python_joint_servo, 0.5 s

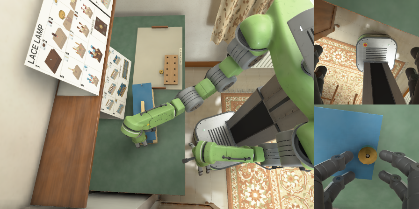R joints -14 29 32 55 117 151 44, 626 -62 158, 1 0 -100, 5 100 0, 38, tips 18 -27 147, 18 27 147, -18 27 147, -18 -27 147. L joints -16 -55 94 81 104 165 -150, 374 120 178, 1 0 -100, 0 -100 0, 126, tips 18 74 147, 18 -74 147, -18 -74 147, -18 74 147. Torso joints 751. Base. Camera 514 168 1213, -2 -34 -94, -96 27 -8
right.servo_j([-0.253, 0.512, 0.551, 0.954, 2.039, 2.640, 0.774])
right.gripper.move(0.038)
right.move_thumb(0.018, -0.027, 0.147)
right.move_index(0.018, 0.027, 0.147)
right.move_middle(-0.018, 0.027, 0.147)
right.move_ring(-0.018, -0.027, 0.147)
left.servo_j([-0.279, -0.962, 1.642, 1.412, 1.819, 2.885, -2.612])
left.gripper.move(0.126)
left.move_thumb(0.018, 0.074, 0.147)
left.move_index(0.018, -0.074, 0.147)
left.move_middle(-0.018, -0.074, 0.147)
left.move_ring(-0.018, 0.074, 0.147)
torso.move(0.751)
base.move(0.000, 0.000, 0.000)

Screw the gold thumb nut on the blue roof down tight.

right.servo_j([-0.252, 0.521, 0.522, 0.962, 2.055, 2.622, 0.807])
right.move_thumb(0.018, -0.027, 0.146)
right.move_index(0.018, 0.027, 0.146)
right.move_ring(-0.018, -0.026, 0.147)
